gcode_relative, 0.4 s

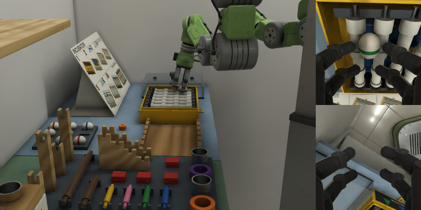R 450 -333 988, 0 0 -100, -97 24 0, 34, tips 18 -25 147, 18 25 147, -18 25 147, -18 -25 146. L 502 -50 921, 17 15 -97, -66 76 0, 36, tips 19 26 146, 18 -26 147, -18 -19 144, -18 18 144. Base. Camera -457 1001 1363, 67 -65 -34, -70 -71 -2

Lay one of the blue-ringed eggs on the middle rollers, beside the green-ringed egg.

T1 G91 G1 X0.0 Y0.0 Z0.0 A0.0 B0.0 C0.0 S34.2
T2 G91 G1 X0.8 Y2.4 Z15.7 A0.0 B0.0 C0.0 S35.7
T2 M100 (middle) 0.0 -3.7 1.7
T2 M100 (ring) 0.0 2.1 1.0
